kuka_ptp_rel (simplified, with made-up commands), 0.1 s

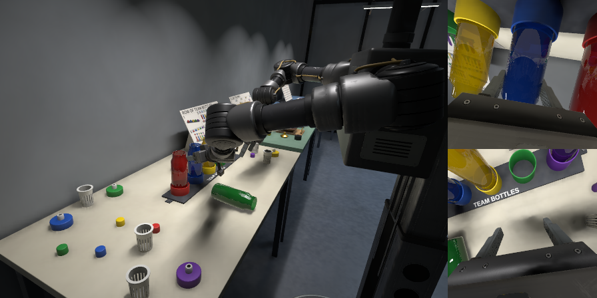R joints 93 39 -117 122 -68 -33 0, 493 -281 124, 37 -7 -93, -18 -98 0, 84. L joints 75 -3 -123 70 6 -48 109, 685 -114 123, 84 -40 -37, 43 90 0, 65. Torso joints 800. Base. Camera 219 799 537, 32 -88 -34, -93 -35 4

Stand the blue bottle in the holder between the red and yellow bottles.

L: GRIP(84.3)
